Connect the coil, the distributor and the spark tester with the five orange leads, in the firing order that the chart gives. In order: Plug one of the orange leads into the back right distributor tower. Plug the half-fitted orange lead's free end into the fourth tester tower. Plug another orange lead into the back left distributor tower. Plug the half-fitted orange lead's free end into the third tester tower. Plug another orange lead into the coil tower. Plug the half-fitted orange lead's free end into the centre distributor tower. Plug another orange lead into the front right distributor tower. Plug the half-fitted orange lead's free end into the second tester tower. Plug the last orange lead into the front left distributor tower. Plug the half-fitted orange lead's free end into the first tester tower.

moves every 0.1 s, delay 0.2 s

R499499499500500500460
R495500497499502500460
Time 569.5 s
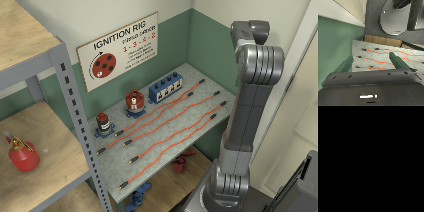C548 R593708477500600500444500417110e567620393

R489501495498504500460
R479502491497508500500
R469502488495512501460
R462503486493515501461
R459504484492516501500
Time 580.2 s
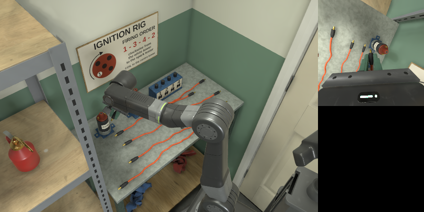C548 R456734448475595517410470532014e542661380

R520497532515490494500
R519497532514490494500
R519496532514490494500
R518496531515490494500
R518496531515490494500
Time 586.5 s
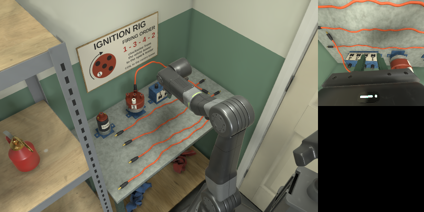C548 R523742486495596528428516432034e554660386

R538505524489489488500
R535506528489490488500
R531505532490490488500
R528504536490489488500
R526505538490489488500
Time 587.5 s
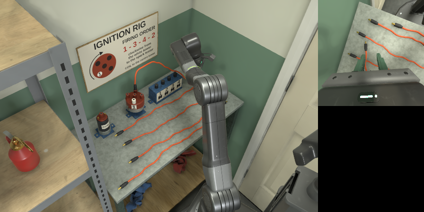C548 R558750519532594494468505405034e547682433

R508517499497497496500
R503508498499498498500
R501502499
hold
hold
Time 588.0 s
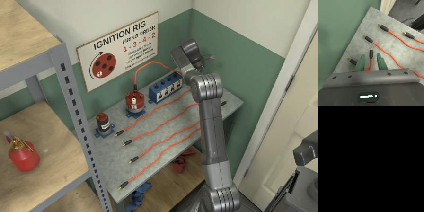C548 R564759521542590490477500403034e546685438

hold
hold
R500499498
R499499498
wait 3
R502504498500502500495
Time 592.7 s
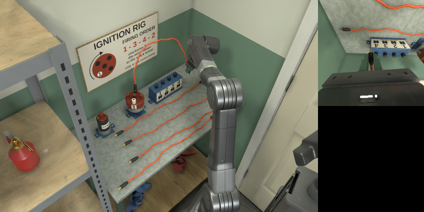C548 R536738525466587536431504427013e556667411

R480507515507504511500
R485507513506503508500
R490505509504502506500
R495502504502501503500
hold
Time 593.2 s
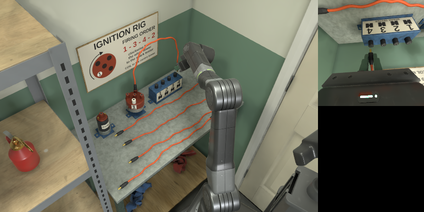C548 R525740532454573551425499433013e555669413

hold
R501499499
hold
hold
hold
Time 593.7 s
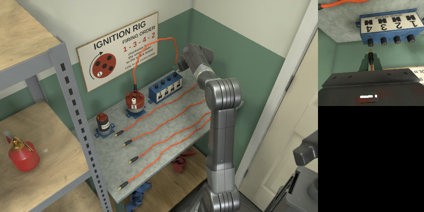C548 R524741533453571552425499434013e555669414

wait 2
R499503498
R498507497
R498508498
R499508498
R500507498
R500508499
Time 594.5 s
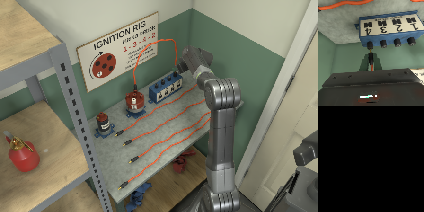C548 R524745532453571552425499434013e554669414

R500509499
R499510499500500500500
R499512499
R499513499
R499511499
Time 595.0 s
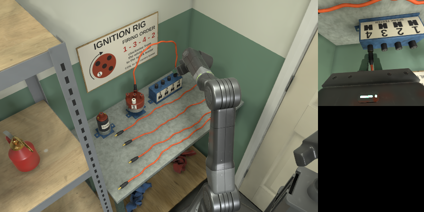C548 R524747532453570553425499434013e554669415

R499509499
R499503499
R499497499
R499496499
hold
hold
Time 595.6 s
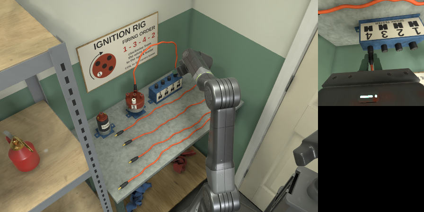C548 R524747532453571552425499434013e554669415

hold
R500497499501500501513
R500498499
hold
R501499498
R506498493498501501500
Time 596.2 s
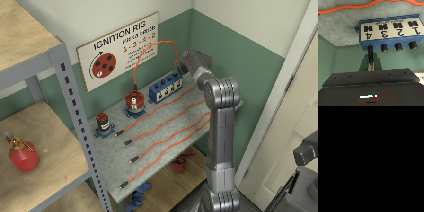C548 R524747532453571552425499434023e554669415

R511495486496503501500
R516490477494506502500
R518488470491509503521
R511489468489511504500
R500492471487511505500
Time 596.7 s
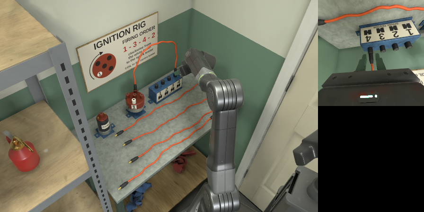C548 R529744525454573550421492440026e557666407

R489495474486512505500
R482497477487512504500
R479497478487512504500
R479497478487512505500
R479497478487512505500
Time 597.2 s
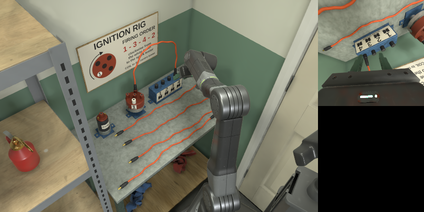C548 R525741511458581541411473463047e556663398

R479497478487512505500
R479497479487512504500
R479497478487512505500
R479497478487512505500
R480498478487511505500
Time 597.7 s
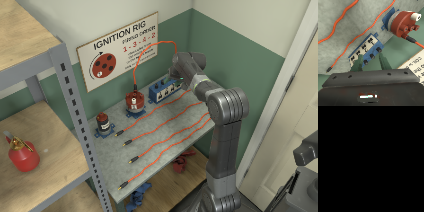C548 R513740499459586530409459494047e554662393

R479499479487511505500
R479500478487512505500
R479501478487512505500
R479501478487512505500
R479502479487512505500
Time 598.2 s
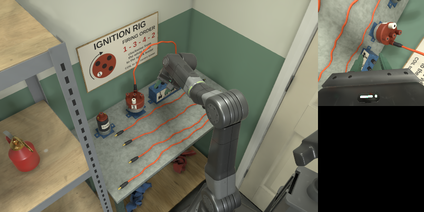C548 R502740487456588518416453526047e552661391

R480503479487512505500
R480505479487512505500
R479505479487512505500
R479505479487512505500
R480506479487512505500
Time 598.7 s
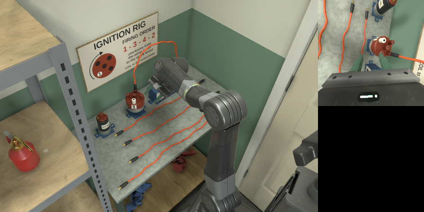C548 R490742476451587507430456556047e551661389

R480507479487511505500
R479508480487511505500
R479508480487512505500
R480508480487512505500
R480508480487512505500
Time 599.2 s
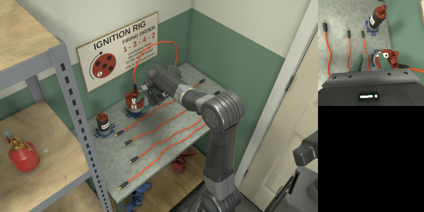C548 R478746465444583498449467580047e549661389

R480509481487512504500
R481512482487512505500
R483515484488512505500
R487520487488511504500
R490522490490510504500
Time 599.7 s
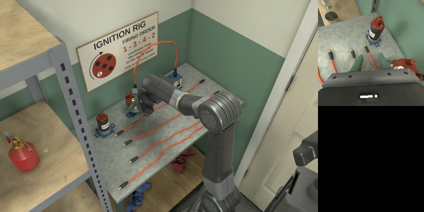C548 R467752455435576493473486595047e546662389

R493519494492507503500
R497513496495504502500
R499506499498502501500
hold
hold
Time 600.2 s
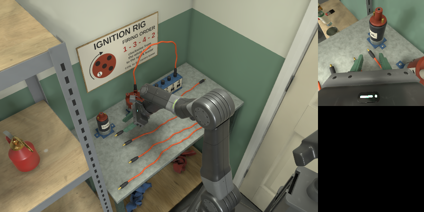C548 R463762451430571491486499599047e543663393

R494505498500500500494
R487511498
R484514498500499500500
R485515497
R490515498
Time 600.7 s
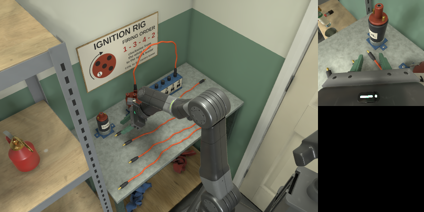C548 R459765451430571491487500599047e541664395

R495513499
R497512499
R498511499
R499506499
hold
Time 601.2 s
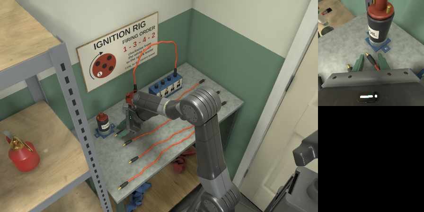C548 R454774451430571490486500599041e534667400

R500501499500500500460
hold
hold
hold
hold
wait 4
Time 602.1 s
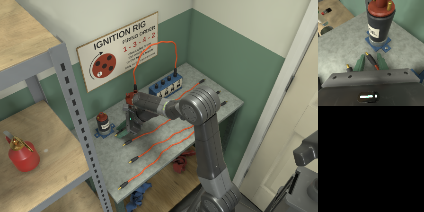C548 R454774450430570490486500599018e534667400

R500502499
hold
hold
R500496499502498498500
R501489499504496497500
R502481499507494496500
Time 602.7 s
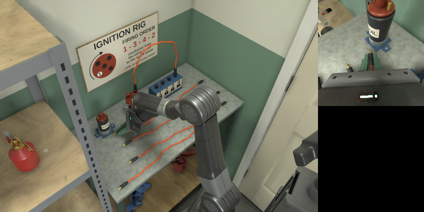C548 R454773450431572490485499599014e534667399

R505478499510492495500
R507478499512490494500
R508480499512489493500
R509481499512489492500
R509481499512489492500
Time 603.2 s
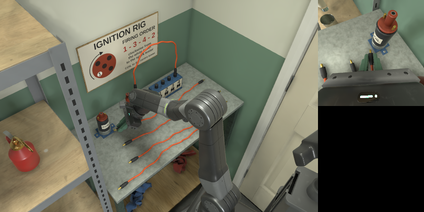C548 R457763450440580493468484593014e539664392

R509480499513489493500
R509480499513489493500
R509480499512489493500
R508480499512489492500
R508481500513489492500
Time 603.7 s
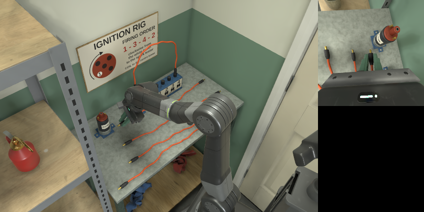C548 R462752450453588502446469578014e544661384

R508481500513489493500
R508481502512489493500
R508482504512490493500
R506485506513490493500
R505486508513489492500
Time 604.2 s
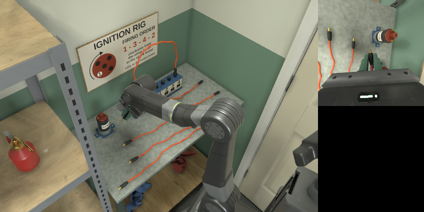C548 R466742451463592513428463559014e548660379

R505487510512489492500
R504489512513489493500
R503491515513489493500
R502492517513489493500
R502494519513489493500
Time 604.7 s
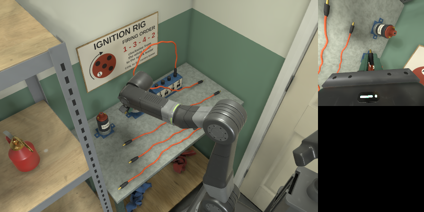C548 R468736456472591529413463532014e549660377

R501495521512489492500
R500495522512489492500
R500496523513489493500
R500496523513489493500
R500497523513489493500
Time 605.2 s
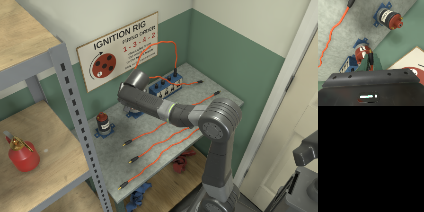C548 R468732469477586546404473502014e546660380

R498501523513489493500
R496505523513490493500
R494507522512490494500
R493508520510491495500
R495506514508493496500
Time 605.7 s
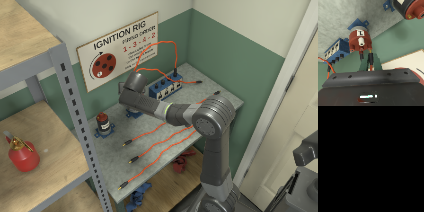C548 R466734482477577560403489477014e541662385

R497504509506496497500
R499501504503498499500
hold
hold
hold
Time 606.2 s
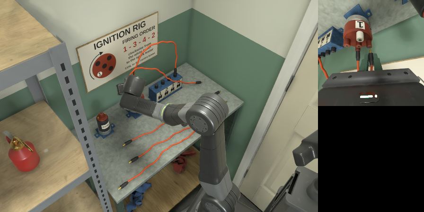C548 R464736487476572565405496469014e538663387

hold
R501499500
R502499500
hold
hold
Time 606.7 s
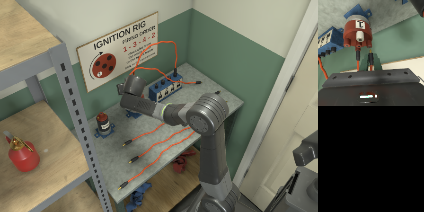C548 R465736487476572565405495469014e539663387

hold
hold
hold
hold
hold
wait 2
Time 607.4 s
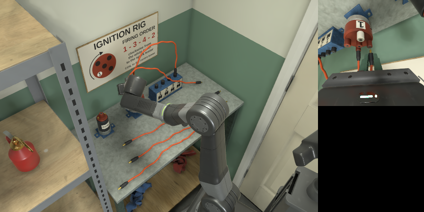C548 R465736487476572565405495469014e539663387

hold
hold
R501502500502500498500
R501504500503500497500
R500506499
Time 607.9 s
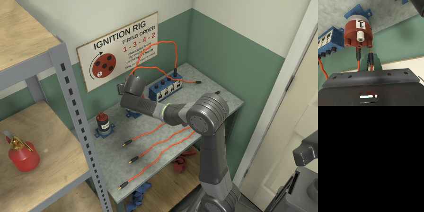C548 R465736487476572565405496469014e538663387

R501507499
R501508500
R501508500
R501510500
R501510500
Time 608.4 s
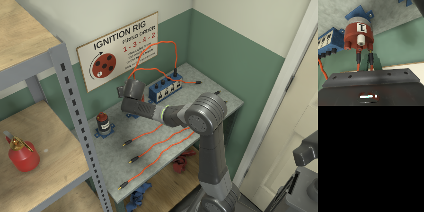C548 R465740487477571567405499469014e537663388

R501512500
R501514500
hold
R501509500
R501503500
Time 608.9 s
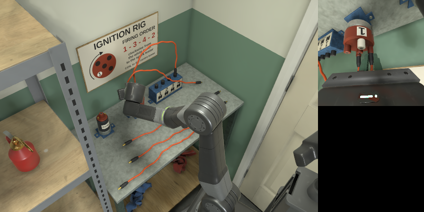C548 R465742487477570568405498469014e537664389

R501498500
R501496500
hold
hold
R501497500501500500512
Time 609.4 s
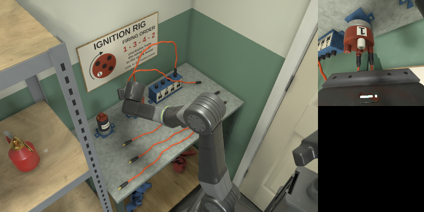C548 R465742487478572566405499469014e537664389

R501499500
hold
R501498499
R503497492500499499500
R507494483499497498508
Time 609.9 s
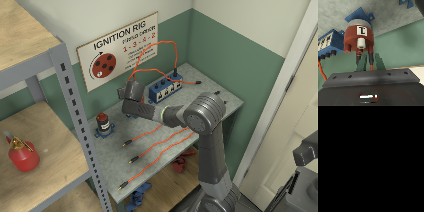C548 R465742487478571566405499469026e537664389

R514491473498494496500
R522490468497492493500
R530493477496489490500
R535498491496487489500
R538502502495487488500
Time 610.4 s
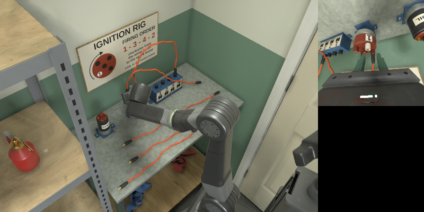C548 R474738475477576560410507457034e548660379

R539503508495486488500
R540504511495486488500
R540504512495487488500
R539504512495487488500
R539505512495486487500
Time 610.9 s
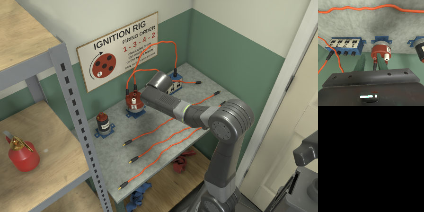C548 R496740479481586547428520434034e554659378

R538504513496486487500
R537504514496486488500
R535504516495487488500
R534504518495487488500
R532504520496486488500
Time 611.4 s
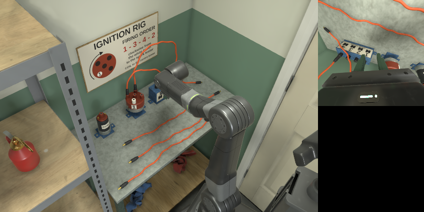C548 R517742487490593535453527416034e554660384

R530504522496486487500
R528503525496487487500
R526503527496487488500
R524503529495486488500
R522503531495486488500
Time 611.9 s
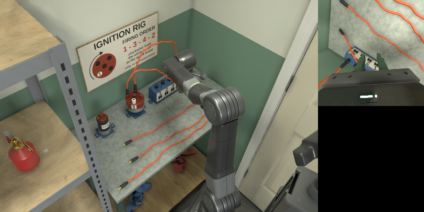C548 R533744500504597526484526405034e551663398

R521503533496487488500
R519503534496487488500
R518502535496486488500
R518503536496486488500
R518505534496487488500
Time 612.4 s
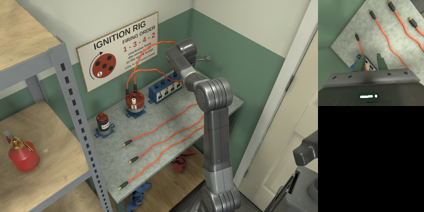C548 R545746519520596520515517403034e547672418

R518508531496487489500
R516515524497487490500
R515522516497489490500
R511522508498492492500
R507517504499495495500
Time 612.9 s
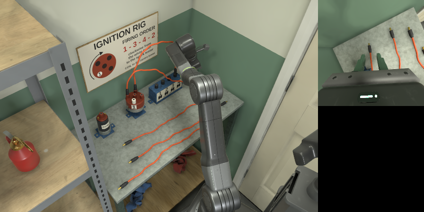C548 R553752534534592518539504408034e545681432

R504508500500497498500
R501502499
hold
hold
hold
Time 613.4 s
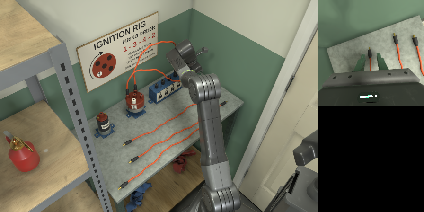C548 R556759536538590519545500411034e544684436

hold
hold
R500499498
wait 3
R501504500500500500494
R503510502
R505516504500499501500
R505518504500498501500
R504515503
